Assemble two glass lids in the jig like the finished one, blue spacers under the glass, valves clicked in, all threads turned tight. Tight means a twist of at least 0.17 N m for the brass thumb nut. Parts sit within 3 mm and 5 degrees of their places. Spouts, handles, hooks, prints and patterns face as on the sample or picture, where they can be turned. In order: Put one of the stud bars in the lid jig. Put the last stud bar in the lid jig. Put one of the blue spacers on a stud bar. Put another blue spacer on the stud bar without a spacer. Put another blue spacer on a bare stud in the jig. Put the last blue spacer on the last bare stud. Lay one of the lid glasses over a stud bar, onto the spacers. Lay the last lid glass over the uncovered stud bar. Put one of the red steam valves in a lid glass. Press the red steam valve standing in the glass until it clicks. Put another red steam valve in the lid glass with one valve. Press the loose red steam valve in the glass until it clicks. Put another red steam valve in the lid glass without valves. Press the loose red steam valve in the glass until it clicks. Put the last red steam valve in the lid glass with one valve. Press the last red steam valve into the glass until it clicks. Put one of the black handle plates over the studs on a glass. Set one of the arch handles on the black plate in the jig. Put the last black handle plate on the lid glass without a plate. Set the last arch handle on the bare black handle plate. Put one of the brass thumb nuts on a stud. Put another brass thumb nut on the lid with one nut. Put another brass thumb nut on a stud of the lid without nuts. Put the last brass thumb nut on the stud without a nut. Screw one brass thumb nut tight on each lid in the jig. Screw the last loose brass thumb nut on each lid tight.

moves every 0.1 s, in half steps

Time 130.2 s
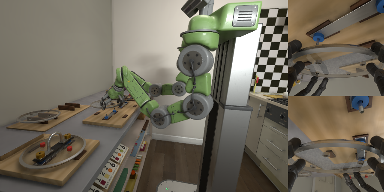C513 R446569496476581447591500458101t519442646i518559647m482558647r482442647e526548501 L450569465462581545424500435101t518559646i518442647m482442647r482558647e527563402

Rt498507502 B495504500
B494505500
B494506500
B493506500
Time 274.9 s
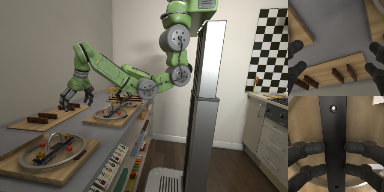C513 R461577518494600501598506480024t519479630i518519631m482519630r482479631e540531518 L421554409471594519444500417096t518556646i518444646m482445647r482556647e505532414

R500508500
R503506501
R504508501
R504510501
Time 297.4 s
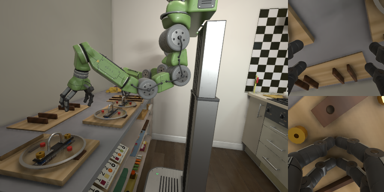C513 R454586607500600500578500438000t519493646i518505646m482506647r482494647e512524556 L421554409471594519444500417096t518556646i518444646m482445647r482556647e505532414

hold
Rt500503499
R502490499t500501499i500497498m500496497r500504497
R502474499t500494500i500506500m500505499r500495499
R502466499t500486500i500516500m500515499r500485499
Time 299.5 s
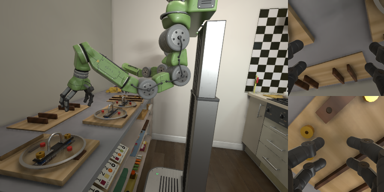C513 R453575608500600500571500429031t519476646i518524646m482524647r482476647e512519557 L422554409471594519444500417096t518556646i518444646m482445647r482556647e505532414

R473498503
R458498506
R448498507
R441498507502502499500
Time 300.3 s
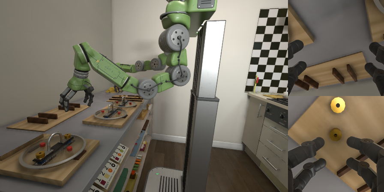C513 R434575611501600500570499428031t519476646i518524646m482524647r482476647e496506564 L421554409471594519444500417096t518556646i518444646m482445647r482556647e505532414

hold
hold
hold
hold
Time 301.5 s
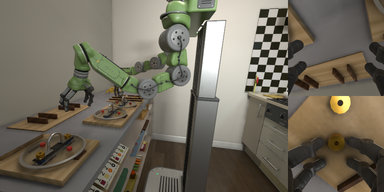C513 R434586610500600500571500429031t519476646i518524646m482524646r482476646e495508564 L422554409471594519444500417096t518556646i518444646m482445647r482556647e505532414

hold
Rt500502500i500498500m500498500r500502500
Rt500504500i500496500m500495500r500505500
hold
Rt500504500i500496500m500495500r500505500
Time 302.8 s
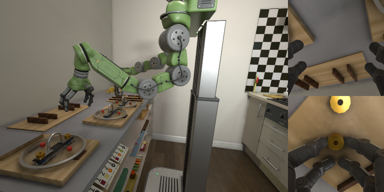C513 R434586610500600500571500429022t519481647i518519646m482510647r482491647e495508564 L421554409471594519444500417096t518556646i518444646m482445647r482556647e505532414

Rm500495500r500505500
Rm500495500r500504500
Rt500507498i500491497m500492496r500508496
Rt500513495i500481493m500483491r500517491
Rt500518493i500475489m500477486r500524486
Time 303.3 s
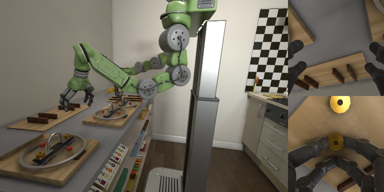C513 R434586610500600500571500429018t519483646i518517646m482506646r482495646e495509564 L422554409471594519444500417096t518556646i518444646m482445647r482556647e505532414

R504498499
hold
hold
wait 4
R503496497
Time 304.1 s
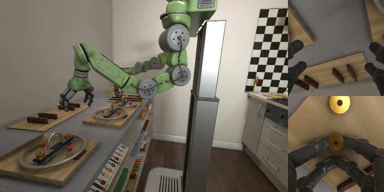C513 R434586610500600500571500429016t519484646i518517646m482505646r482495646e495509564 L421554409471594519444500417096t518556646i518444646m482445647r482556647e505532414

hold
hold
R504480494
R504462486
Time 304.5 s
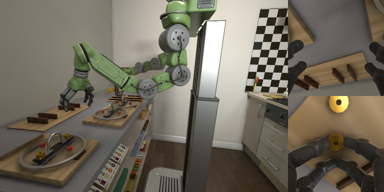C513 R434583610500600500570500429016t519484646i518517646m482505646r482495646e496509564 L421554409471594519444500417096t518556646i518444646m482445647r482556647e505532414

R506452460
R506454430
R508464404
R508474392
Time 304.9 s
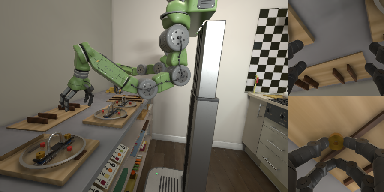C513 R435575594499600501570501429016t519484646i518517646m482505646r482495646e500514554 L422554409471594519444500417096t518556646i518444646m482445647r482556647e505532414

R508480385
R508482385e524520439
R507484388e521518444
R507484388497498499500
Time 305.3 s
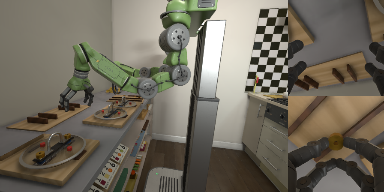C513 R436571571499600501571501429016t519484646i518517646m482505646r482495646e507519541 L421554409471594519444500417096t518556646i518444646m482445647r482556647e505531414

R506484386
R508484385
R508484385
R508484385
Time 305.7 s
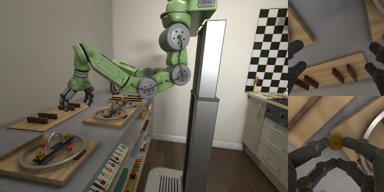C513 R438568547499600501571501430016t519484646i518517646m482505646r482495646e512520530 L421554409471594519444500417096t518556646i518444646m482445647r482556647e505531414

R507484388
R507484388
R506484386
R507482388
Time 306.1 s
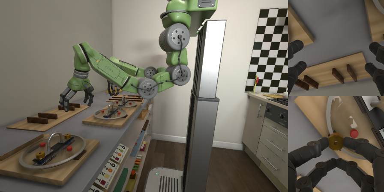C513 R439564523499600501571501430016t519484646i518517646m482505646r482495646e515518521 L421554409471594519444500417096t518556646i518444646m482445647r482556647e505531414

R507482388
R509484389
R509484389
R507482390
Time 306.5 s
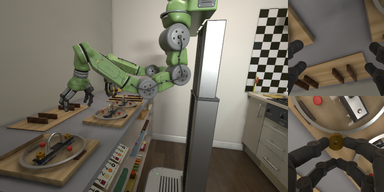C513 R440561499500600501571501430016t519484646i518517646m482505646r482495646e515515512 L421554409471594519444500417096t518556646i518444646m482445647r482556647e505531414

R507482390
R507480390498498501500
R507482390
R507482390e480482452
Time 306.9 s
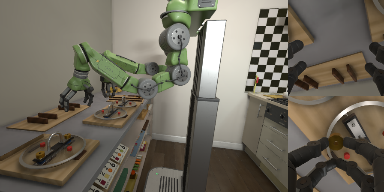C513 R442557475500600501572501430016t519484646i518517646m482505646r482495646e513510503 L421554409471594519444500417096t518556646i518444646m482445647r482556647e505531414

R507486390e479484450
R507490390e478484448
R507500390e480484446
R509512396e480490446
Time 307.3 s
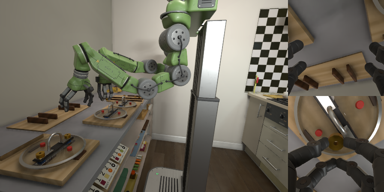C513 R443556451500600501572501430016t519484646i518517646m482505646r482495646e509506492 L421554409471594519444500417096t518556646i518444646m482445647r482556647e505532414

R507538420
R506560449
R503562478
R501550496
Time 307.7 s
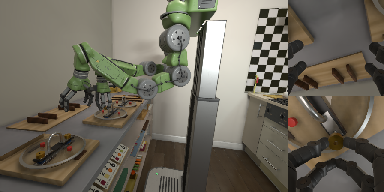C513 R444568441500600501572500430016t519484646i518517646m482505646r482495646e507510485 L421554409471594519444500417096t518556646i518444646m482445647r482556647e505532414

R501526504
hold
hold
hold
hold
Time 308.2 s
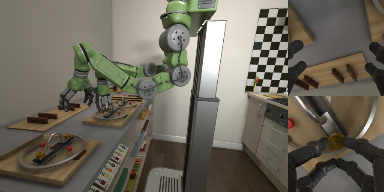C513 R443570441500600500572500430016t519484646i518517646m482505646r482495646e507512485 L421554409471594519444500417096t518556646i518444646m482445647r482556647e505532414

hold
R501500504
R502500506
hold
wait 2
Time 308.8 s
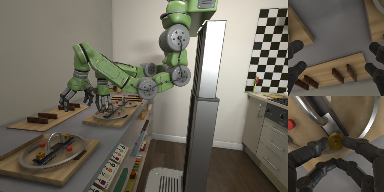C513 R443570442500600500572500430016t519484646i518517646m482505646r482495646e508512486 L421554409471594519444500417096t518556646i518444646m482445647r482556647e505532414

R504506501
R504516501
R504516501
R503512501
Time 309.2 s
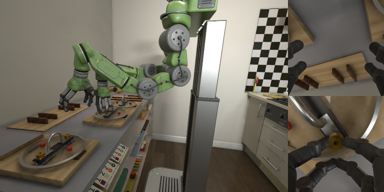C513 R444573442500600500572500430016t519484646i518517646m482505646r482495646e508513486 L421554409471594519444500417096t518556646i518444646m482445647r482556647e505532414

R503508501
R503506501
R503504501
hold
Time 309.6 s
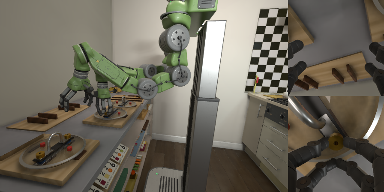C513 R444575442499600500572501430016t519484646i518517646m482505646r482495646e508514486 L421554409471594519444500417096t518556646i518444646m482445647r482556647e505532414

R503500501
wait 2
Rt500508497i500488496m500488494r500512494
Rt500501500i500499500m500499500r500501500
Rt500499500i500501500m500501500r500499500
Rt500498500i500501500m500501500r500499500
Ri500502499m500502499r500498499
Rt500498500i500502500m500502500r500498500
Rt500492500i500509500m500512500r500488500
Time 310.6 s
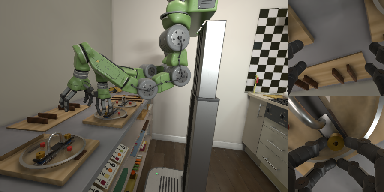C513 R444575442500600500572500430022t519481646i518520646m482508646r482492646e508514485 L421554409471594519444500417096t518556646i518444646m482445647r482556647e505532414

Ri500508501m500515501r500484501
Rt500496500i500505500
Rt500501500i500500501r500492500
Ri500497500
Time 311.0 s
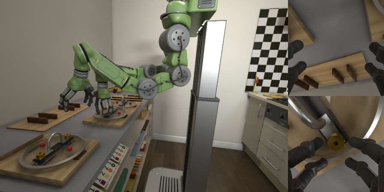C513 R444575442500600500572500430035t519475646i518526646m482522647r482477647e508514486 L421554409471594519444500417096t518556646i518444646m482445647r482556647e505532414

hold
hold
R503480503
R503460508
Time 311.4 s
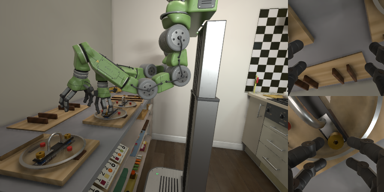C513 R444572442500600500572500430031t519476646i518524646m482523647r482476646e508514486 L421554409471594519444500417096t518556646i518444646m482445647r482556647e505532414

R504438518500506500500
R509426533500514500500
R515438558500524500500
R521462580499534498500
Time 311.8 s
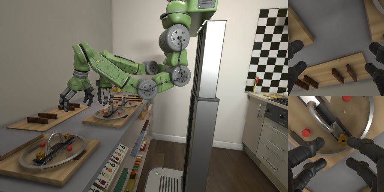C513 R445560451499600500562500422031t519476646i518524646m482523647r482476646e510509490 L421554409471594520444500417096t518556646i518444646m482445647r482556647e505532414

R522484590501538497500
R522494590501538497500
R522500590502540499500
R522500592502540499500
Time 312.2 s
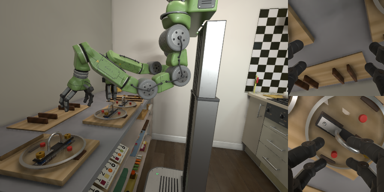C513 R449559469499600500538500407031t519476646i518524646m482523647r482476646e518509500 L421554409471594519444500417096t518556646i518444646m482445647r482556647e505532414

R522500590502540499500
R520500590499538498500
R520500590499538498500
R522500590502540499500
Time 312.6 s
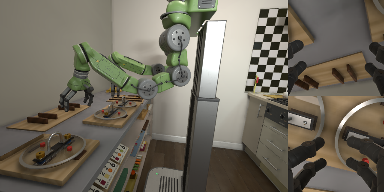C513 R453558488499600499510499400031t519476646i518524646m482523647r482476646e525513509 L421554409471594520444500417096t518556646i518444646m482445647r482556647e505532414

R522500590502540499500
R522500590502538499500
R522500590501538497500
R521500588501538497500
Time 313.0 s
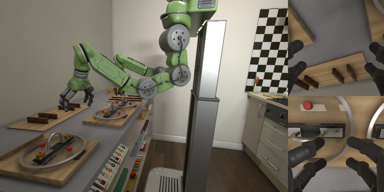C513 R457558505500600500485500401031t519476646i518524646m482523647r482476646e530518515 L421554409471594519444500417096t518556646i518444646m482445647r482556647e505532414

R521500588500538500500
R522500590500538500500
R522500590502538499500
R519502588502538499500
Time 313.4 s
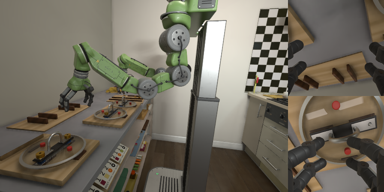C513 R461559526500600500455500411031t519476646i518524646m482523647r482476646e534520520 L421554409471594519444500417096t518556646i518444646m482445647r482556647e505532414

R519506587502538499500
R521510588502540499500
R521514588502538499500
R521516588500538500500
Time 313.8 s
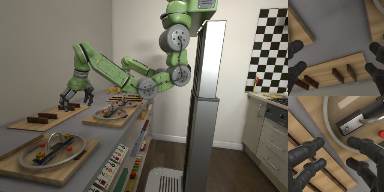C513 R465561545500600500431500427031t519476646i518524646m482523647r482476646e536521524 L421554409471594519444500417096t518556646i518444646m482445647r482556647e505532414

R521516588500538500500
R521518588502538499500
R521518588503538501500
R521518588503538501500
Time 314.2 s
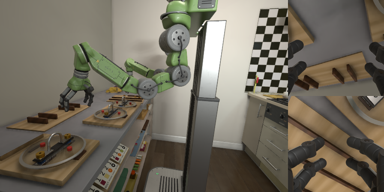C513 R469565564500600499414500450031t519476646i518524646m482523647r482476646e535522528 L421554409471594519444500417096t518556646i518444646m482445647r482556647e505532414

R521516588502538499500
R521516586502538499500
R519516587503538501500
R519516588503538501500
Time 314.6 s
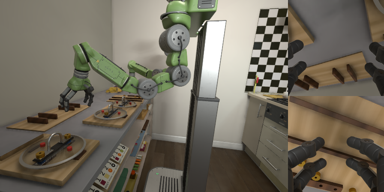C513 R473569582500600500403500476031t519476646i518524646m482523647r482476646e533522535 L421554409471594519444500417096t518556646i518444646m482445647r482556647e505532414

R521516588500538500500
R521516586500538500500
R519516580503536501500
R516514573503532501500
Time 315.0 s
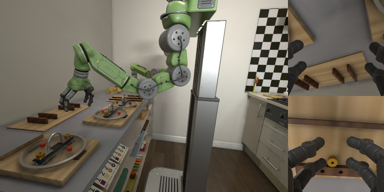C513 R477573600500600499400500503031t519476646i518524646m482523647r482476646e530522545 L421554409471594519444500417096t518556646i518444646m482445647r482556647e505532414

R513510557503526501500
R509506539502518499500
R506502519502510499500
R502498506
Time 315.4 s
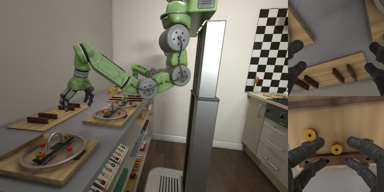C513 R478574608500600499401500515031t519476646i518524646m482523647r482476646e528521550 L421554409471594519444500417096t518556646i518444646m482445647r482556647e505532414

hold
hold
hold
hold
R501500496
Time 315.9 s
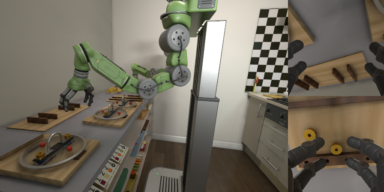C513 R478574608500600500401500514031t519476646i518524646m482523647r482476646e528521550 L422554409471594519444500417096t518556646i518444646m482445647r482556647e505532414

hold
hold
hold
R504516499
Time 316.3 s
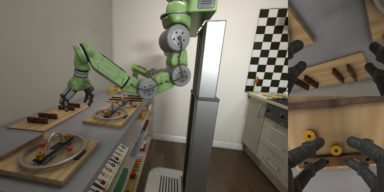C513 R478574607500600500401500514031t519476646i518524646m482523647r482476646e528521550 L421554409471594519444500417096t518556646i518444646m482445647r482556647e505532414

R504534501
R504544501
R503540501
R502530499
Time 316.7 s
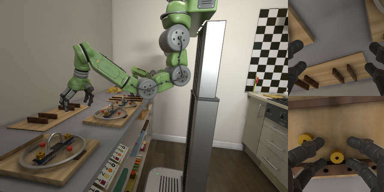C513 R478583608500600500401500514031t519476646i518524646m482523647r482476646e529525550 L421554409471594519444500417096t518556646i518444646m482445647r482556647e505532414

R502520499
R502510499
hold
Rm500501500
Rt500502500i500498500m500497500r500502500
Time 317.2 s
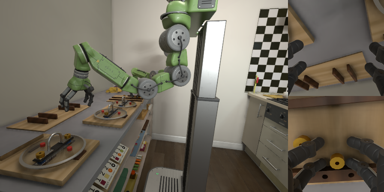C513 R478586608500600500401500514031t519476646i518524646m482523647r482476646e529526549 L422554409471594519444500417096t518556646i518444646m482445647r482556647e505532414

Rt500505500i500496500m500495500r500505500
Ri500496500
Rt500504500i500496500m500495500r500505500
Rt500504500i500496500m500495500r500505500
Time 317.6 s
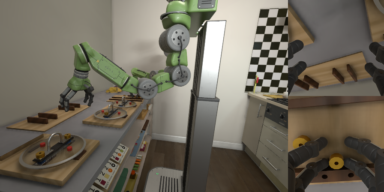C513 R478586608500600500401500514023t519481646i518520646m482519647r482481646e529526549 L421554409471594519444500417096t518556646i518444646m482445647r482556647e505532414

Rt500504500i500496500m500495500r500505500
Rt500504500i500496500m500500499r500499500
Rt500504500i500496500m500500499
Rt500504500i500496500r500499499
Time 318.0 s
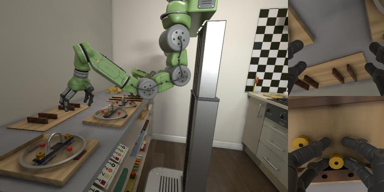C513 R478586608500600500401500514014t519486646i518516646m482518647r482482647e529526549 L422554409471594519444500417096t518556646i518444646m482445647r482556647e505532414

Rt500504500i500496500
Rt500504500i500496500
Rt500504500i500496500m500500501
Rt500504500i500496500m500501500
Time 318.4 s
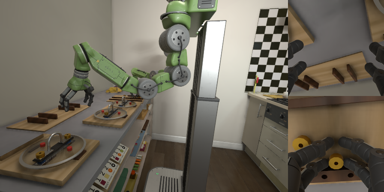C513 R478586608500600500401500514005t519490646i518511646m482519646r482481646e529526549 L421554409471594519444500417096t518556646i518444646m482445647r482556647e505532414

Rt500504500i500495500
Rt500504500i500495500
Rt500501500i500498500m500499500
Rt500504498i500493497m500492498r500507498
